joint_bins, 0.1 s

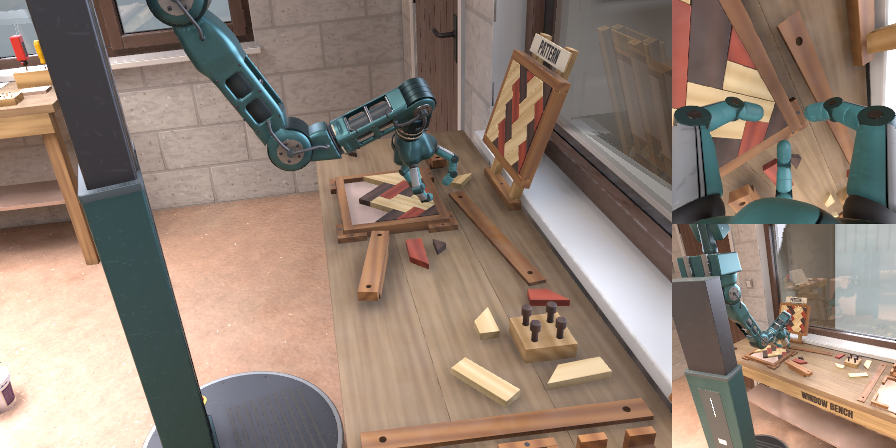R joints 16 21 90 33 -113 62, 528 -78 864, 32 -12 -94, 29 -93 22, 52, tips 0 -34 139, 30 17 139, -29 17 138. Torso joints 705. Base. Camera -52 -1173 1479, 26 84 -48, 93 -35 -10

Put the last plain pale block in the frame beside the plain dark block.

128 128 128 128 128 128 89 128 128 128 128 128 128 128 128 128 128 131 128 120
